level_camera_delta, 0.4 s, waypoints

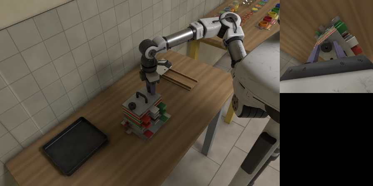R 2 695 727, 0 100 -1, 36 -1 -93, 46. Base. Camera 856, -5 70 71, 100 7 0

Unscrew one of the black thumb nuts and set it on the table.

R500500500501607500500 B500500500
